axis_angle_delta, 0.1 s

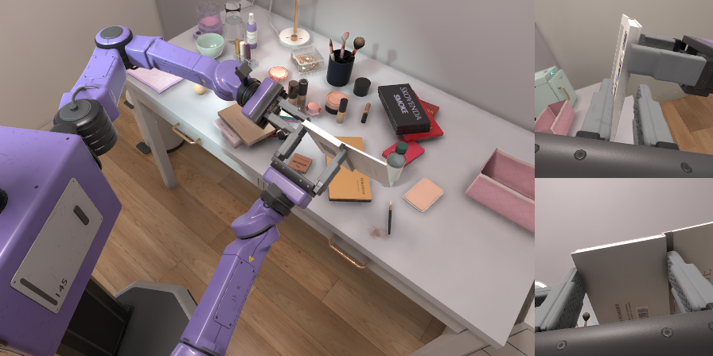R 557 247 370, 50 72 48, 82 -57 0, 85. L 510 311 346, 82 -57 0, -50 -72 -49, 24. Camera 524 -225 882, -9 59 -80, 99 15 0

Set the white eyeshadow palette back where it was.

right position: 0.0 0.0 0.1; rotation: 0.59 -0.80 0.08 0.1; gripper: 7.8
left position: 1.1 -0.8 0.0; gripper: 2.2
